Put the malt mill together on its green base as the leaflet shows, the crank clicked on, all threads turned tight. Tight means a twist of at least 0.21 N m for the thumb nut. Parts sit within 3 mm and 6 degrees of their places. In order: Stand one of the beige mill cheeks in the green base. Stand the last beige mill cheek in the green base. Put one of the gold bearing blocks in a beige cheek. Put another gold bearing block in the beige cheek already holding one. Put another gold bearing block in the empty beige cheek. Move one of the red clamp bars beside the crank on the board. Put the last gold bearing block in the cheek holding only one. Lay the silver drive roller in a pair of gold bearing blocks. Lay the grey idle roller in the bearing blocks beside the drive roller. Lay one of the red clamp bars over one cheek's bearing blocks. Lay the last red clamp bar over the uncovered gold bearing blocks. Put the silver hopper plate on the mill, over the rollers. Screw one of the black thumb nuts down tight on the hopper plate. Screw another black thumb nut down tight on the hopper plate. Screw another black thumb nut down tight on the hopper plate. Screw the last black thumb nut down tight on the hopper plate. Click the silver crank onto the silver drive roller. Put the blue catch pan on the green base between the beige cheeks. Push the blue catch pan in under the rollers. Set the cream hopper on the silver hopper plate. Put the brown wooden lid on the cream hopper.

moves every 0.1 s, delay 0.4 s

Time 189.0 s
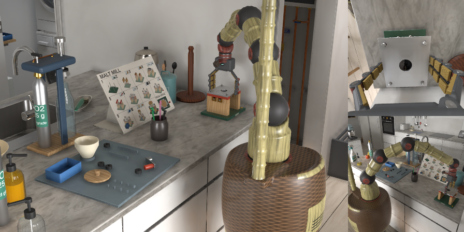C521 R567714899500600500417500556126e583603803

R499463498
R497450496500500500460
R485449486500497500460
R469458473500493500460
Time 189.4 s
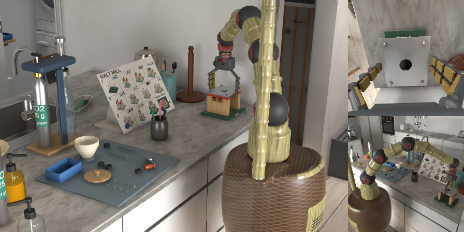C521 R568712899500600500417500556130e583602803

R456474463499490500500
R450487458499488500460
R449496457499486500460
R449497457499484500460
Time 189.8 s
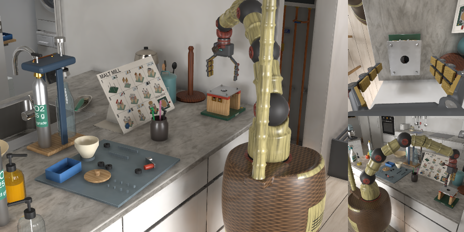C521 R565695897500600501417500555130e583595797

R449496456499482501460
R449495456500481501460
R448495456500481501460
R448496456499480501463
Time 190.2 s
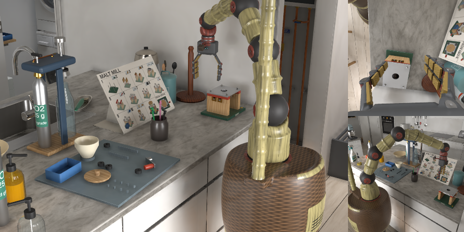C521 R542688878501600500407501537100e575586784

R448497456499479501500
R448497457499478501500
R448496456500478500500
R448496456500478500500
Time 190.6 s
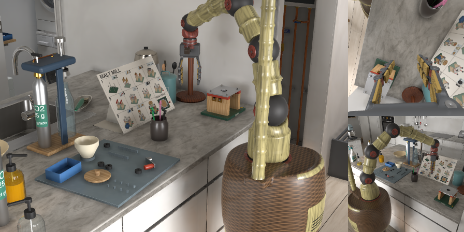C521 R520687859500600501400500510063e568582773

R448496456499478501500
R449496457499479501500
R449497458499479501500
R449497458499479501500
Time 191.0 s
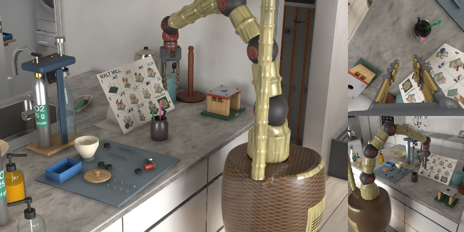C521 R498686841501600501403501477040e561580765

R449497457499480501500
R449497457500482501500
R450502458500483501500
R451509459499484501500
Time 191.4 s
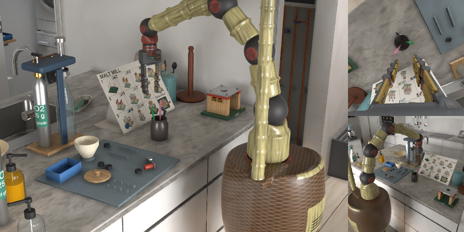C521 R475685822501600500415501448040e552580759

R453521462499486501500
R456531464499488501500
R463540469500491501500
R470546474500493501500
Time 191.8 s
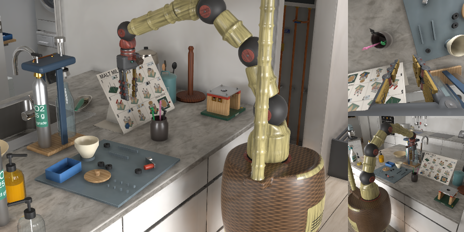C521 R453685804501600501431501427040e541584753

R481548483499496502500
R492547492499498502500
R499541499
R502534501500500501500
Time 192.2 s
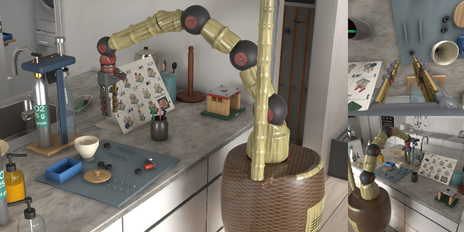C521 R435700789501600501444501417040e527593750

R502524501
R502517501
R502508501
R502502501
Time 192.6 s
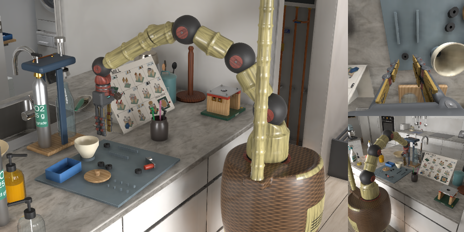C521 R430719785500600500447500415040e519602750

hold
R502498500
hold
R501505500
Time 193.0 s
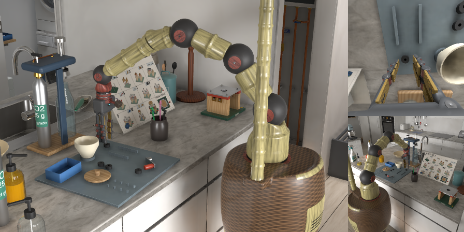C521 R430726785500600500447500415040e517606751

R501514501
R502518501
R502514500
R502506500
R502501500
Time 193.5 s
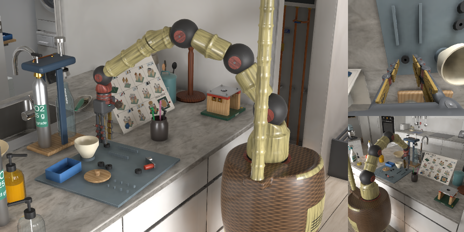C521 R430728785500600500447500415040e517606751

hold
R502498500500500500479
hold
hold
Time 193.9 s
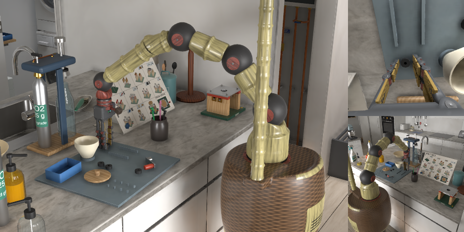C521 R430734785500600500447500415040e515609752

R501498500
hold
hold
hold
hold
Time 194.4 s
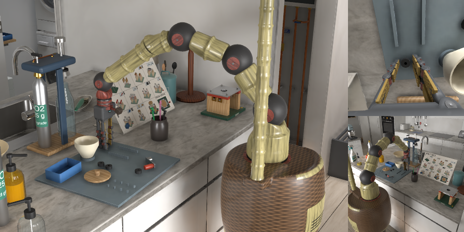C521 R431734785500600500447500415037e515609752

hold
R502498500500500500490
hold
R501493500
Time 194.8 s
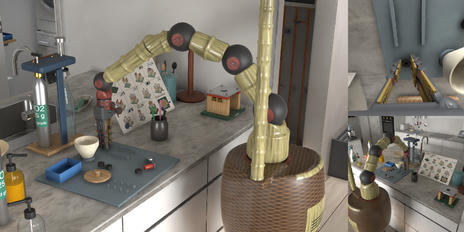C521 R431734785500600500447500415027e515609752

R501487500
R501482500
R502481500
R502483500
R501488500
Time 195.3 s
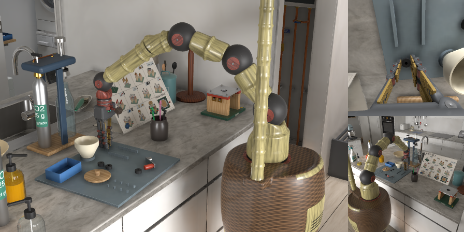C521 R431733785500600500447500415026e515609752

R501493500
hold
hold
hold
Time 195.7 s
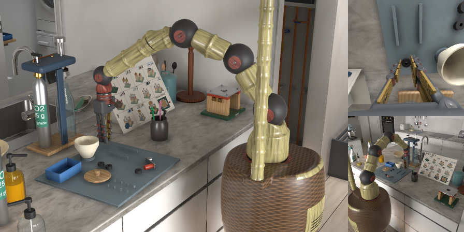C521 R431726785500600500447500415026e517606751

hold
R502498501
R503498502
hold
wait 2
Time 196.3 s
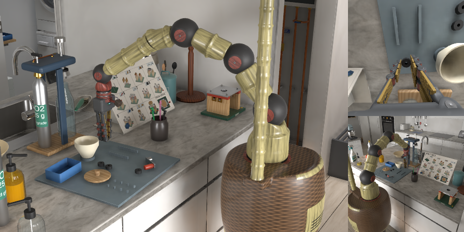C521 R431725785500600500447500415026e517605751

R507490505500499501500
R514481512500497501500
R522469520500495500500
R528462525500494499500
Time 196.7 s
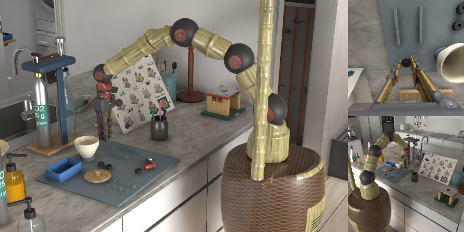C521 R431725786500600500447500415026e517605752

R531454529500492500500
R533452531500490500500
R534451532500488499500
R535452532500487499500
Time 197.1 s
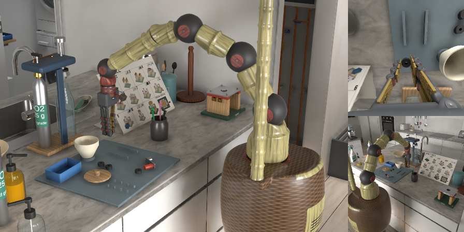C521 R436718790499600500450500413026e522600753

R537456535500486499500
R541464538500484499500
R545478543500481499500
R548490545501479500500
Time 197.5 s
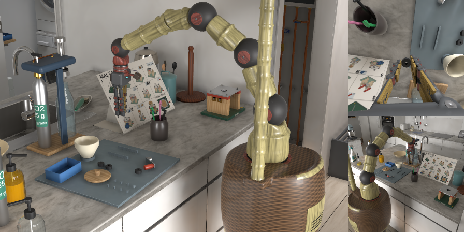C521 R449699803499600500463500407026e535590755

R549499546501477500500
R549501546501476499500
R549503546500476499500
R549504546501476500500
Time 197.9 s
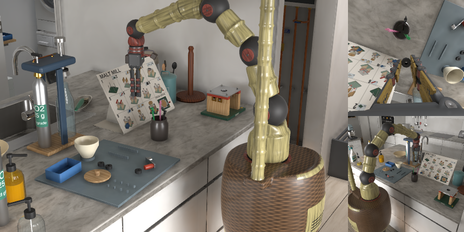C521 R463685817499600500482499402026e546583759

R549505546501475500500
R549505545501475499500
R548506545501475499500
R548506545501475500500
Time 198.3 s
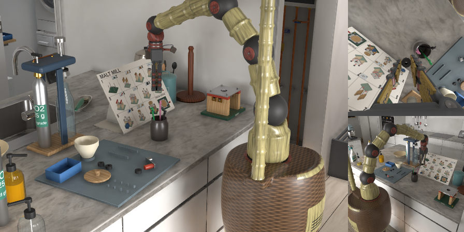C521 R486685839499600499521499402026e554583766

R548507544501475500500
R548506544501476500500
R548506544501477499500
R548506544501478499500
